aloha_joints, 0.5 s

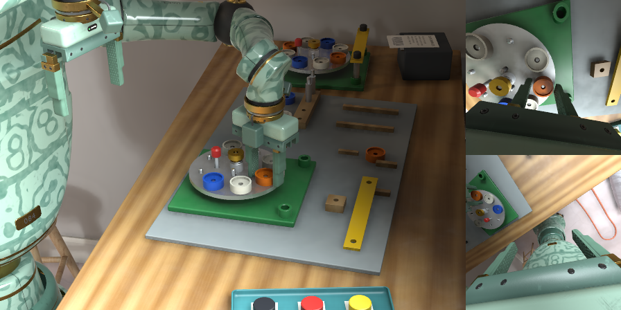R joints 137 12 -87 102 -90 113 -125, 349 12 294, 0 0 -100, 0 -100 0, 110. L joints 87 52 -75 105 123 -119 -3, 497 263 62, 0 0 -100, 100 -9 0, 45. Torso joints 267. Base. Camera 1135 -722 794, -50 70 -51, 82 57 -4
[1.514, 0.906, -1.301, 1.832, 2.153, -2.075, -0.057, 0.41, 2.393, 0.202, -1.512, 1.774, -1.569, 1.976, -2.185, 1.00, 0.267, 0.000, 0.000, 0.000]

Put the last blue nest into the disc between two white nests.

[1.616, 0.955, -1.320, 1.857, 2.272, -2.135, 0.028, 0.41, 2.394, 0.200, -1.512, 1.772, -1.568, 1.976, -2.184, 1.00, 0.267, 0.000, 0.000, 0.000]
